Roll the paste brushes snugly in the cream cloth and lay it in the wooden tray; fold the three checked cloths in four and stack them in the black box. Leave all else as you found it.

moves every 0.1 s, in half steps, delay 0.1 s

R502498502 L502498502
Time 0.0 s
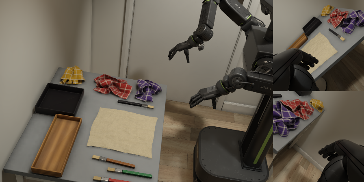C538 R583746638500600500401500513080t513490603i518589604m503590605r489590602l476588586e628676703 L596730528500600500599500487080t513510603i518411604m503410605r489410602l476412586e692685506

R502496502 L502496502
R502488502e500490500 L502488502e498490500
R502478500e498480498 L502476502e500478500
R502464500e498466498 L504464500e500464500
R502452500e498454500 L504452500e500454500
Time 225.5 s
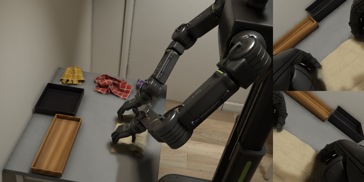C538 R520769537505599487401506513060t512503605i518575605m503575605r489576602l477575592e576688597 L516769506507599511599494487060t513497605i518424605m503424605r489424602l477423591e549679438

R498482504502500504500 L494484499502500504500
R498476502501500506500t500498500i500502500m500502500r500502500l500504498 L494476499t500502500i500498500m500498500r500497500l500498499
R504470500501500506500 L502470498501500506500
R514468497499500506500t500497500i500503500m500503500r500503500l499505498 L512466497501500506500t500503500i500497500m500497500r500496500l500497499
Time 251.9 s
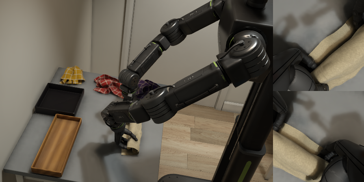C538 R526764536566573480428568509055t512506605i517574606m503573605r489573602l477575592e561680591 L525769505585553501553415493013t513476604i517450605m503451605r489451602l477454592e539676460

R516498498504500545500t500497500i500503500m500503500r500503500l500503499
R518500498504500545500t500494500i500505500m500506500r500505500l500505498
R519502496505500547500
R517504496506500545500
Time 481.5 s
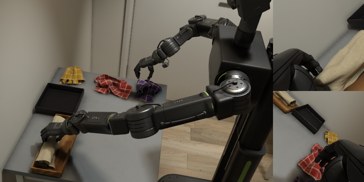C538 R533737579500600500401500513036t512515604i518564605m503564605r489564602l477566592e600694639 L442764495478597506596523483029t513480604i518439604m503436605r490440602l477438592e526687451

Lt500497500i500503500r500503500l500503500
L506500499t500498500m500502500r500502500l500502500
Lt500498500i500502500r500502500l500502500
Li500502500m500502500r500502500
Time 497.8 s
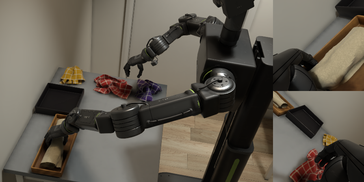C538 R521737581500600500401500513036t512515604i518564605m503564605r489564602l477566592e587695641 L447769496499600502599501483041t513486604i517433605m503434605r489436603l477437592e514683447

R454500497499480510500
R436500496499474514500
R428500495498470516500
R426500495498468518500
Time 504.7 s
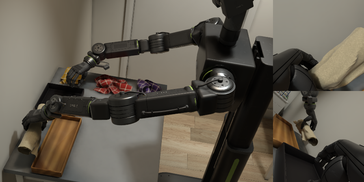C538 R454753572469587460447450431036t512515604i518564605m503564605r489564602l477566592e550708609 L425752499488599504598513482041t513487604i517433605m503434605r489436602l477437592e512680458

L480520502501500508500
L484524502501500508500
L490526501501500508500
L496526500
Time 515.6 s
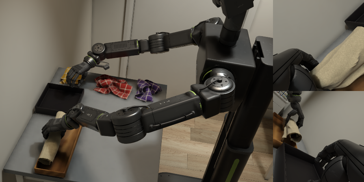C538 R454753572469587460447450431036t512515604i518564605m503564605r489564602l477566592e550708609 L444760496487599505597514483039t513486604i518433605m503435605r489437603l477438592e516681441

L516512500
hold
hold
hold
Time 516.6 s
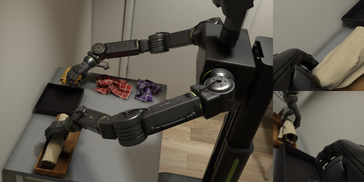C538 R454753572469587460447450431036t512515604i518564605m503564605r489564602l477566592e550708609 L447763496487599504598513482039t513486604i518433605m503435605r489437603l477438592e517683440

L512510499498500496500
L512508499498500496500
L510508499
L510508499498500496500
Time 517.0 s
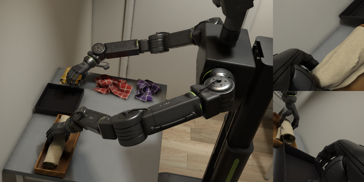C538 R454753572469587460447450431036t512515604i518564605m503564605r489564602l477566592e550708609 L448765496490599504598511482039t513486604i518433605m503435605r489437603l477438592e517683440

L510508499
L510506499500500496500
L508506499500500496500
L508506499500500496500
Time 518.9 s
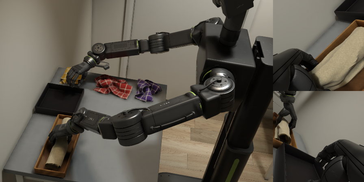C538 R454753572469587460447450431036t512515604i518564605m503564605r489564602l477566592e550708609 L451767495495600503598505481039t513486604i518433605m503435605r489437602l477438592e517683440

L510500499500502498500
L508500499
L508500499
L508500497498500498500
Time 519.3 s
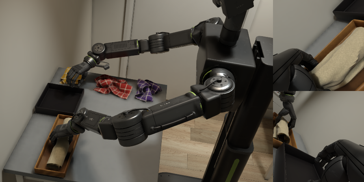C538 R454753572469587460447450431036t512515604i518564605m503564605r489564602l477566592e550708609 L452767495496600503598504480039t513486604i518433605m503435605r489437602l477438592e517683440

L510500497
L510500497
L510500499500500498500
L508500499
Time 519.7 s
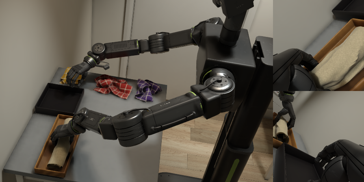C538 R454753572469587460447450431036t512515604i518564605m503564605r489564602l477566592e550708609 L453767495497600502598503480039t513486604i518433605m503435605r489437602l477438592e517683439

hold
hold
L504500500
hold
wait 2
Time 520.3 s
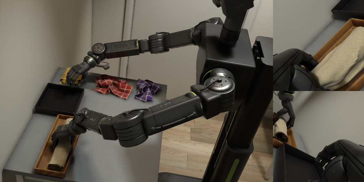C538 R454753572469587460447450431036t512515604i518564605m503564605r489564602l477566592e550708609 L454767495498600502598503480039t513486604i518433605m503435605r489437602l477438592e517683439

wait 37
L502498498500500498500
L502498500498498496500
L502498500499496494500t500494500i500504500r500501500l500499500
L502496500499496494500t500499500i500502500m500499500r500498500l500496500
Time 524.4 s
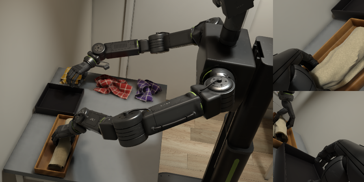C538 R454753572469587460447450431036t512515604i518564605m503564605r489564602l477566592e550708609 L454767495499600502598502481039t513486604i518433605m503435605r489437602l477438592e517682439

L502496500499494494500t500502500i501500500m500498500r500496500l500494500
L502496498499494492500t500503500i500499500m500498500r501495500l500494500
L502496498497496486500
L500494500496498478500m500499500l500498500
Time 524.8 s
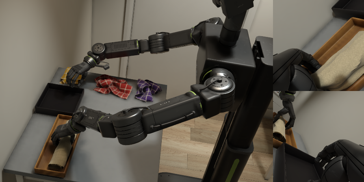C538 R454753572469587460447450431036t512515604i518564605m503564605r489564602l477566592e550708609 L454767495502600501599498483042t513488605i518433605m503433605r489434603l477432592e516682440

L498494500495500471500m500499500
L498492502495500469500t500501500i500499500m500499500r500499500l500499500
L498492502495500467500m500499500l500499500
L498492502495500467500t500502500i500499500m500499500r500498500l500499500
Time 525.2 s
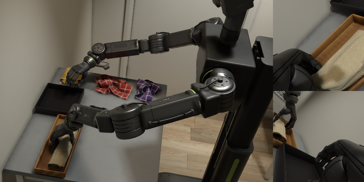C538 R454753572469587460447450431036t512515604i518564605m503564605r489564602l477566592e550708609 L454766495516599499598484484044t513489605i518432605m503432605r490432603l477430592e515680444

L500492502495500467500m500499500l500499500
L502496502495500469500
L504496502496500478500
hold
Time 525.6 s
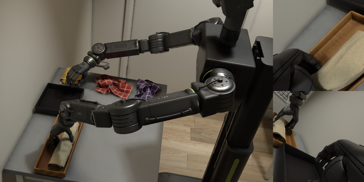C538 R454753572469587460447450431036t512515604i518564605m503564605r489564602l477566592e550708609 L454765495531595497594469485047t513491605i518431605m503431605r490430603l477429592e513680450

L506498499
L508498497500500498500e497496506
L510500497
L512500497
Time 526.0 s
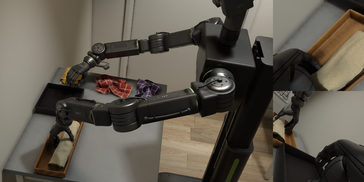C538 R454753572469587460447450431036t512515604i518564605m503564605r489564602l477566592e550708609 L455765495538592495591462486047t513491605i518431605m503431605r490430603l477428592e513681452

L514502497
L514500497
L512500499
hold
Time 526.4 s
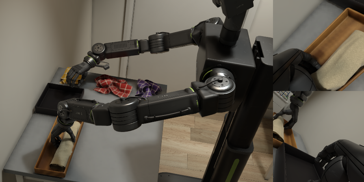C538 R454753572469587460447450431036t512515604i518564605m503564605r489564602l477566592e550708609 L456765495538592496591462486047t513491605i518431605m503431605r490430603l477428592e513680451

hold
hold
L498498500
L492496501
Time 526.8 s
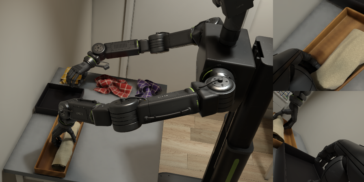C538 R454753572469587460447450431036t512515604i518564605m503564605r489564602l477566592e550708609 L457765495538592496591462486048t513491605i518430605m503431605r490430603l477428592e513680450

L490494501
L490492501
L494488499500500504500
L500484500501500506500
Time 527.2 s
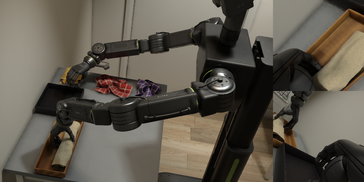C538 R454753572469587460447450431036t512515604i518564605m503564605r489564602l477566592e550708609 L455765495538592496591462486047t513491605i518431605m503431605r490430603l477428592e513680452

L502474498501502510500
L504468498503502510500
L504462500503502512500
L506460499503500512500
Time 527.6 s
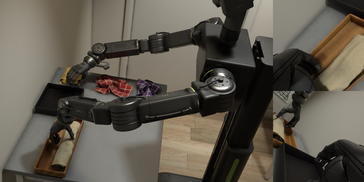C538 R454753572469587460447450431036t512515604i518564605m503564605r489564602l477566592e550708609 L455761495534594496593466485047t513491605i518431605m503431605r490430603l477428592e513678449

L506458501503500512500
L506462501503500510500r500501500l500501500
L508464503503502510500t500499500
L514470505503504512500t499500500e502478484
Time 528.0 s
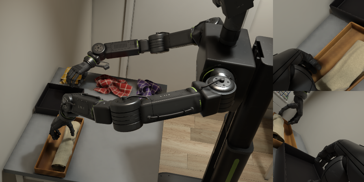C538 R454753572469587460447450431036t512515604i518564605m503564605r489564602l477566592e550708609 L455755495527596497595473484048t513491605i518431605m503431605r490430603l477429592e513673444

L521472514503506512500t500495500i500503500m500502500e504476484
L530474523503508512500t500499500i500502500r500501500l500501500e503478486
L539472534505508513500t500496500i500502500e503480488
L548474543505508513500t500499500
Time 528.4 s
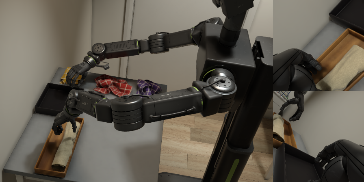C538 R454753572469587460447450431036t512515604i518564605m503564605r489564602l477566592e550708609 L458751498521598498596479481043t513488605i518433605m503432605r490431603l477430592e514669441

L557474552505508513500t500501500
L565476559505508513500t500501500m500501500r500501500l500501500
L572478567505506513500
L579478574505506513500t500499500r499502500
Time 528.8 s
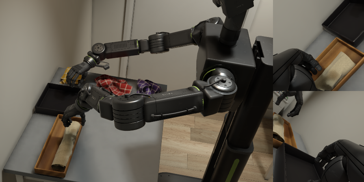C538 R454753572469587460447450431036t512515604i518564605m503564605r489564602l477566592e549708609 L466747506514599500596487476042t513488605i518433605m503433605r490432603l477431592e515667440

L584480581505506513500i500501500e491502525
L590482585505508513500l500501500e488504535
L594482590505508513500m500501500e485504547
L594484588505508513500e485508555
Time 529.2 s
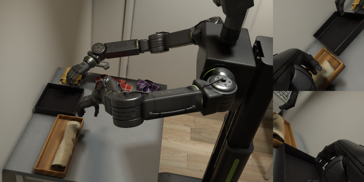C538 R454752572469586460447450431036t512515604i518564605m503564605r489564602l477566592e549707609 L479744519507600501596494473041t513487605i518434605m503433605r489434603l477432592e513667443

L570488563
L543492536
hold
hold
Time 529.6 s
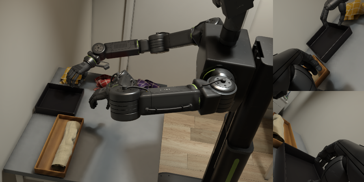C538 R454753572469586460447450431036t512515604i518564605m503564605r489564602l477566592e550708609 L489743529502600503595499470041t513487605i518434605m503434605r489434603l477432592e512668450

hold
hold
R505486509507508495500 L511500515
R510474517513518487500 L517502528500502500500
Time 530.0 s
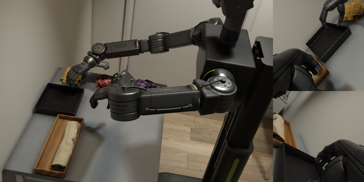C538 R454752572469587460447450431036t512515604i518564605m503564605r489564602l477566592e550708609 L489743529502600503595499470041t513487605i518434605m503434605r489434603l477432592e511668450

R514464523518524482500 L524502541
R517462528518528480500 L526502543500504502500
R519462530518528480500 L528502545
R519466532518528480500 L528504543
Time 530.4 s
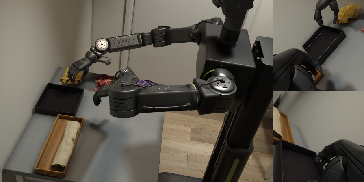C538 R456748576474592473434462435036t512515604i518564605m503564605r489564602l477566592e552703617 L492743535502600503595499468041t513487605i518434605m503434605r489434603l477432592e511670455

R521470534518528480500 L528504541500502500500e496506540
R521474536518528480500 L528504541500504500500e498508544
R522480540516528479500 L528502539500504498500e498504540
R522484544512528479500 L526504537500504498500
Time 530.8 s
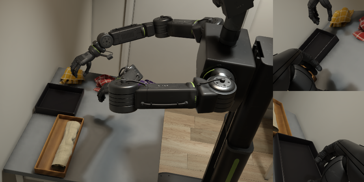C538 R459744582481597486422476443036t512515604i518564605m503564605r489564602l477566592e554693625 L497744542502600502594499467041t513487605i518434605m503434605r489434603l477432592e510671462

R524486547510526481500 L526504537500504498500
R525486549510526481500e506470519 L526504537500504496500
R527488553510526481500e510468519 L527504535500504496500
R529490553510526479500 L525504535498504496500
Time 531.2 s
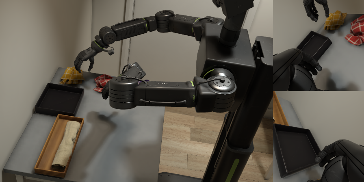C538 R462742589489599493413487452036t512515604i518564605m503564605r489564602l477566592e555688629 L500745547503600502594498465041t513487605i518434605m503434605r489434603l477432592e510672468

R530492557508526479500 L525504533
R532494557508524479500 L525504533498504498500
R534494564508524481500 L525506531500504498500
R534494562510524481500 L523506528500504496500
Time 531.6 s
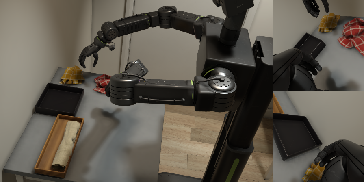C538 R468741600501600499406500466036t512515604i518564605m503564605r489564602l477566592e558684632 L504746553505600501593495463041t513487605i518434605m503434605r489434603l477432592e510674473

R526496545507518487500 L518504520
R516496524
hold
hold
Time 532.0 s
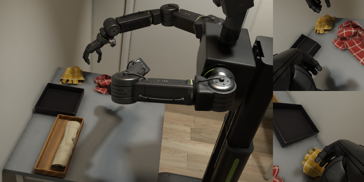C538 R471741607508600502403508475036t512515604i518564605m503564605r489564602l477566592e560682635 L507746557507600501592494462041t513487605i518434605m503434605r489434603l477432592e511675477

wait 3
R502498496
hold
L500498496
R500498496
hold
hold
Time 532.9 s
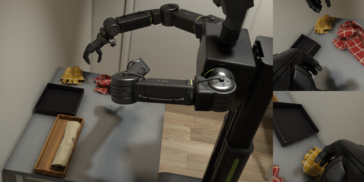C538 R471741607508600502403508475036t512515604i518564605m503564605r489564602l477566592e560682635 L507746557507600501592494462041t513487605i518434605m503434605r489434603l477432592e511675477

hold
R521500506500504500500 L505502507t500499500
R541502514500510500500 L507502515r500501500
R556504524500514500500 L510504521i500501500m500501500
R562506526500516502500 L512504525t500499500l499501500e505502531
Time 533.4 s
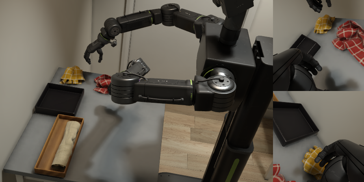C538 R473741608508600502403508477036t512515604i518564605m503564605r489564602l477566592e562681636 L507747558507600501592494462040t513487605i518434605m503434605r489434603l477432592e511675478

R562508526500516502500 L512506525
R562512526500516502500 L512508525l500501500
R562512524500516500500 L510508523
R560514524500514500500 L512508523i500501500
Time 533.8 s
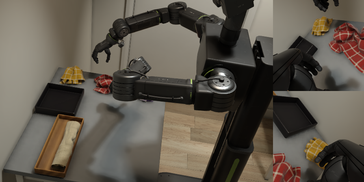C538 R483742612507600501401507486036t512515604i518564605m503564605r489564602l477566592e571681641 L508748562507600501592494462039t513486605i517435605m503435605r489434603l477433592e512676482

R560514524500512500500 L510508523
R560516524500510502500 L512510525t500499500r500501500e512526525
R560518524500508502500 L510510525m500501500e512530521
R558520522500506502500 L512512525l500501500e514536521
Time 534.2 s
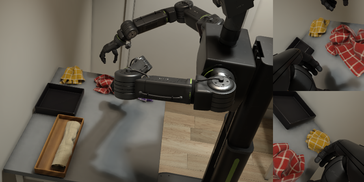C538 R492745616506600501400506493036t512515604i518564605m503564605r489564602l477566592e580679644 L510749566507600501592494462038t513486605i517436605m503435605r489435603l477433592e513678486

R558524522500506500500 L510512523e514534519
R556524522500506500500 L510514523i500501500e514534518
R556526522500506500500 L510514525e516534522
R554526519500506502500 L510514523e516534520
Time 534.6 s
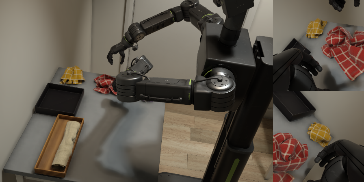C538 R501749620506600500400506496036t512515604i518564605m503564605r489564602l477566592e588677646 L511751570507600501592494462037t513485605i517436605m503436605r489435603l477434592e515683489

R541520514 L506510517
R523510506 L505504509
hold
hold
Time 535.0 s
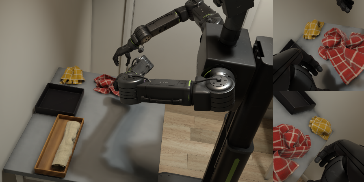C538 R508752623505600500400505499036t512515604i518564605m503564605r489564602l477566592e593676647 L512753574507600501592494462036t513485605i517436605m503436605r489435603l477434592e517687491

hold
R497502490498486502500t500501500i500499500m500499500l500499500 L502502504500500502500t500499500m500501500r500501499
R494504483498470502500i499500500m500501500r500499500 L501504510502498504500i500501500l500501500e511518511
R488506477496456504500t501505500i500498500m500499500 L500508516e515528514
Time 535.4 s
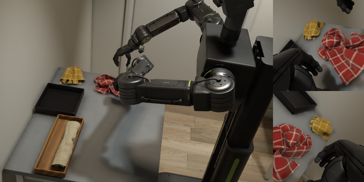C538 R507753623505600499400505496035t512515604i518563605m503563605r489564602l477565592e593676647 L512754574507600501592494462036t513485605i517436605m503436605r489436602l477434592e517688492

R486506475496452504500t500501500m500498500l500499500 L500508518504498504500t500498500r500501500e517532512
R488508475495450506500t500505500i500497500m500498500r500499500 L500510518504498504500t500499500m500501500e517530512
R490508477495450506500t500499500i500499500r500499500 L500508518503498506500t500499500i500501500l500501500e517526512
R492510477493450505500t500499500r500499500l500499500 L500510516503498506500e519528514
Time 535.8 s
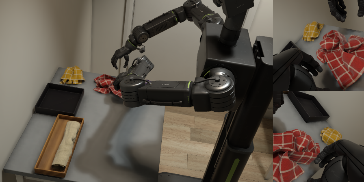C538 R506754620504600498404503474031t513518604i518561605m503562605r489563602l477564592e590677647 L512755577505600502593496463034t513484605i517437605m503437605r489437602l477435592e520692493

R492508479493448505500t500499500r500499500l500498500 L500510516503498506500t500499500r500501500e519530512
R494510479493448505500m500499500r500499500 L501510514506496505500e519530510
R494510479495448506500t500499500m500501500r500499500 L501510514504496504500e519528510
R498510482496450504500t500504500i500498500m500499500 L499510512e519526512
